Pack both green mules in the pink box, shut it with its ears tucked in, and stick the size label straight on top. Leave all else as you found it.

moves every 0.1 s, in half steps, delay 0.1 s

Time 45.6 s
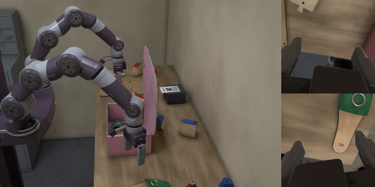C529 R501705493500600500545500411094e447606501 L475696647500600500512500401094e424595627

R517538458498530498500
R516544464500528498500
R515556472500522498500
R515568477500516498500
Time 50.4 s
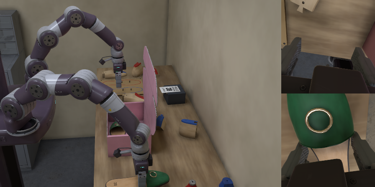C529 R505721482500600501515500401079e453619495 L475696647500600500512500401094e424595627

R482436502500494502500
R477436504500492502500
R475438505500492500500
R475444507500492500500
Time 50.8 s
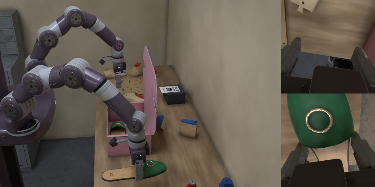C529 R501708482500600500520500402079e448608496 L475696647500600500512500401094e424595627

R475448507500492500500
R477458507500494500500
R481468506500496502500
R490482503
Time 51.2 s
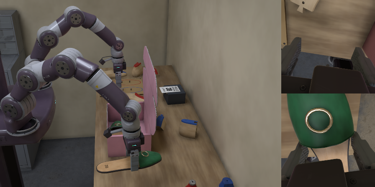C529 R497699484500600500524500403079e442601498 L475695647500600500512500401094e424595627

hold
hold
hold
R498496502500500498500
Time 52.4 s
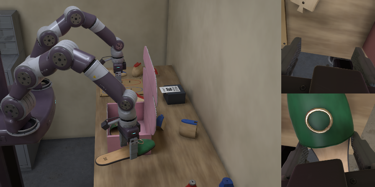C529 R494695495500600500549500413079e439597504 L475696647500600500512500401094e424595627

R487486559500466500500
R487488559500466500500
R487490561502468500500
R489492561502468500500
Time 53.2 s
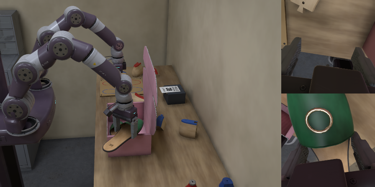C529 R490693524501600499585499448079e434593518 L475696647500600500512500401094e424595627

R497496576500472496500
R501498581500472496500
R503498583500470496500
R503496583500470496500
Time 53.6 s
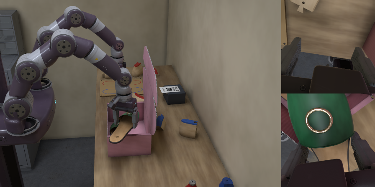C529 R490693541504600499594496467079e434594527 L475696648500600500512500401094e424595627

R503496581502470496500
R503496579502470496500
R503498577500470496500
R504498575500470496500
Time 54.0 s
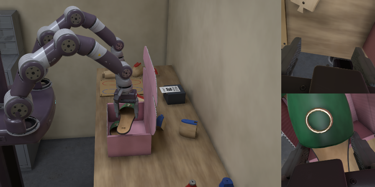C529 R491692558506600500599494489079e435596535 L475696648500600500512500401094e424595627

R506502573500474496500
R508510569501480492500
R513524562501484490500
R514542552501486488500
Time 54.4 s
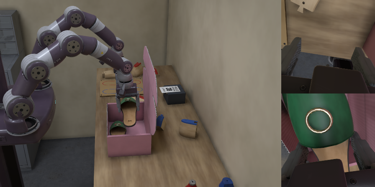C529 R493694571510600500599490504079e436600541 L475696648500600500512500401094e424595627

R516558536501490490500
R516564518503496492500
R514566504503500494500
R510564497503500494500
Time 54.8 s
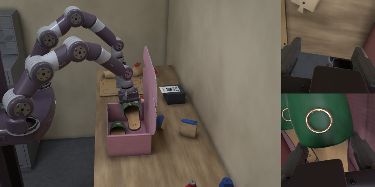C529 R497709578515599502598485510079e441610548 L475696648500600500512500401094e424595627

R506558497
R506548499500502496500
R502536498
R500516496
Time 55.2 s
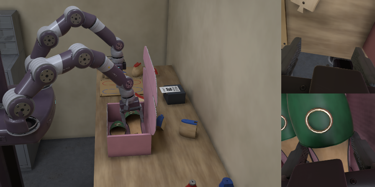C529 R498720579517598502598482510079e444617550 L475696648500600500512500401094e424595627

hold
hold
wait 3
R498498496
hold
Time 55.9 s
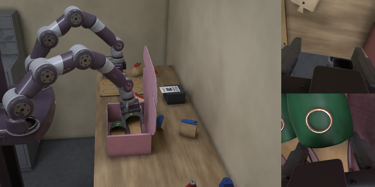C529 R498720578518598502598482509079e444617550 L475696648500600500512500401094e424595627

hold
hold
R500498498
R502502496
R504506496
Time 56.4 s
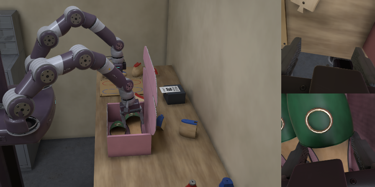C529 R498720578518598502598482509079e444618550 L475696648500600500512500401094e424595627

R504508496
R504508496
R504510496
R502508496
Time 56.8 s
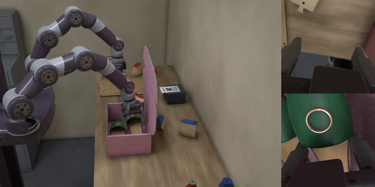C529 R500723578518598502598482509079e445620550 L475696648500600500512500401094e424595627

R502506498
R502506498
R502508498
R500510498
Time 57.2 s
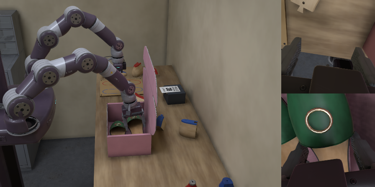C529 R501725578518598502598482509079e446622550 L475696648500600500512500401094e424595627

R500508498
R500508498
R500508498
R498508498
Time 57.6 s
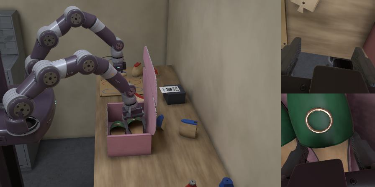C529 R501727578518598502598482509079e447623550 L475696648500600500512500401094e424595627

R498508498
R500510498
R500510498
R498508498
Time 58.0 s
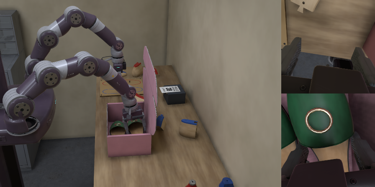C529 R501730577518598502598482509079e448626550 L475696648500600500512500401094e424595627

R496508498
R498506498
R498504498
hold
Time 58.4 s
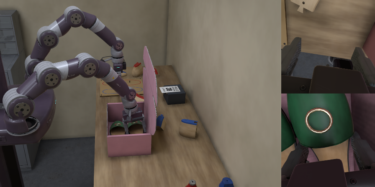C529 R501732577518598502598482509079e448627551 L475696648500600500512500401094e424595627

hold
R498500500500500500514
R498500500500500500505
hold
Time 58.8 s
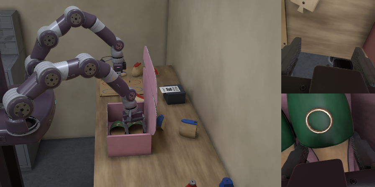C529 R501732577517598502598482509092e448627551 L475696648500600500512500401094e424595627

hold
hold
hold
R496486498
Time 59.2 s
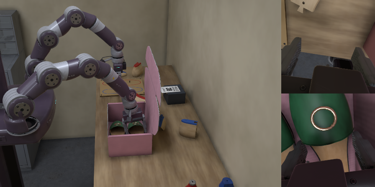C529 R501732578518598502598482509084e448627551 L475696648500600500512500401094e424595627

R494472497
R492458497
R490450497
R489442495500500502500
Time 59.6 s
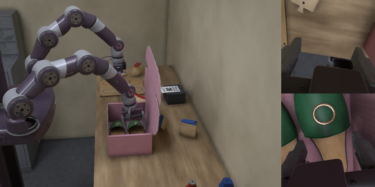C529 R500725577518598502598482509084e446621550 L475696648500600500512500401094e424595627

R485438492500500504500
R483434488499500506500
R481434486499500506500
R479436486499500506500
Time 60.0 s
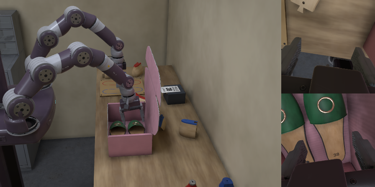C529 R497712576515599502598485510084e442611547 L475696648500600500512500401094e424595627

R479436486499500508500
R479440486499500508500
R480446482499500508500
R481454470499500510500
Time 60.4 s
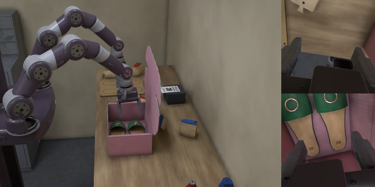C529 R493699573511599502599489510084e437603543 L475696648500600500512500401094e424595627

R483460458497500512500
R484466448497500512500
R484472444499500512500
R487480450499500510500
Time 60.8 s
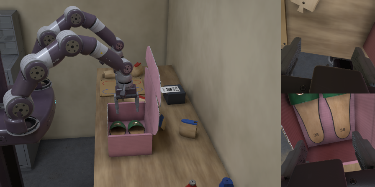C529 R490692563503600500599497510084e435598537 L475696648500600500512500401094e424595627

R492484461499500506500
R495492477
hold
hold
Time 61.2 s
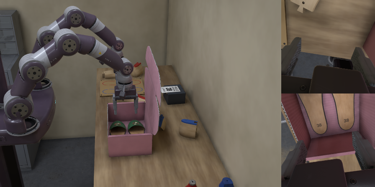C529 R489690558500600500599500510084e435596535 L475696648500600500512500401094e424595627

hold
R503498490500508500480 L498498498500500500470
R506500481500514500500
R510502469500522498500 L498498498500498498500
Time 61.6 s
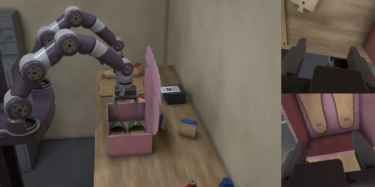C529 R490690557500600500600500505064e435596534 L475696648500600500512500401064e424595627

R512502461500528498500
R515502455502534496500 L498500500502498498500
R514502451502536496500
R512502451500536498500 L498498500500498498500
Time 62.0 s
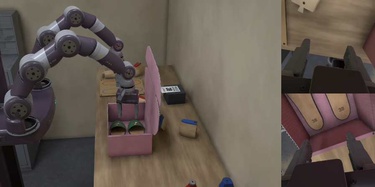C529 R493691548502600501598498482064e436596529 L475696648501600501513500401064e424595627

R510502451500536498500 L496498500500498498500
R508502451500536496500 L498498500502498498500
R508500449500538496500 L498498498502498498500
R508500449502538496500 L498498498
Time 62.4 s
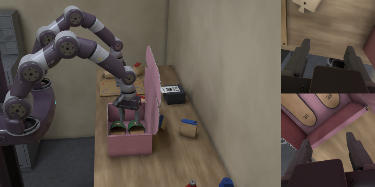C529 R495692538505600501590496456064e437595525 L474696648502600501515501401064e424594627

R504502450502536498500 L498498500500498498500
R503502452500536498500 L498498502
R501502452500536498500 L498500502500498498500
R497502451500536496500 L498500502500498498500
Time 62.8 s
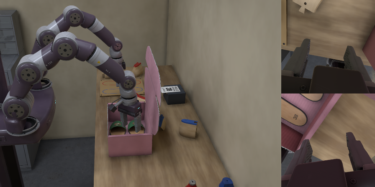C529 R496693527506600501575496433064e437595520 L474696648503600501516501401064e423594627

R495504451502536496500 L498500502500498498500
R496502449502536496500 L498500500502498498500
R496500449500536496500 L498500498502498498500
R494502449500538498500 L498500500
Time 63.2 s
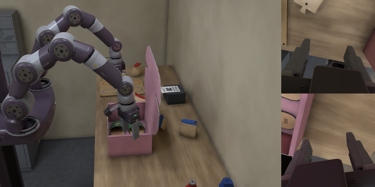C529 R496693517509600500554495416064e435594515 L474697648504600502517502402064e423594627

R493502451502538498500 L498500502500498498500
R495502453502536498500 L498500502500498498500
R495500453500536496500 L498498502500498496500
R499502454501536494500 L500498502503496494500
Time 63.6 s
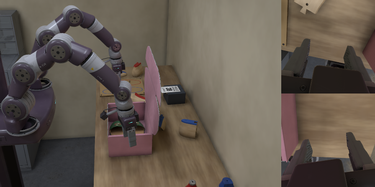C529 R495694508510599500533496406064e435593511 L474697649505600502518501402064e423594627

R503502454501534492500 L502498504503494492500
R511502455502532486500 L513498512506490485500
R519500456500530480500 L522496521506486479500
R521500456501528476500 L525494525509484475500
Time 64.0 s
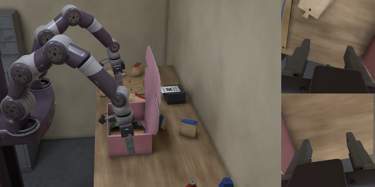C529 R498695497520598497505496400064e434593506 L477697651516599507526503403064e421593627

R519498456501528476500 L523492527509482473500
R517496456501528476500 L521490525507484473500
R517494460501526474500 L522486523507484473500
R521490470499518470500 L522484519511488471500
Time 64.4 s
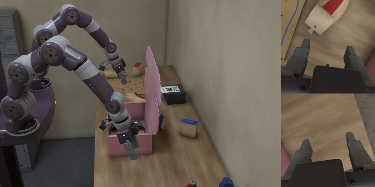C529 R502695488536593492484498401064e432593503 L482695656533593515538502407064e419592627

R524486483496510467500 L524484515514494467500
R527480491494504465500 L525480513514498465500
R525478497494502463500e498492502 L523476511514498465500e492500497
R522472498494502461500 L519470508514498465500
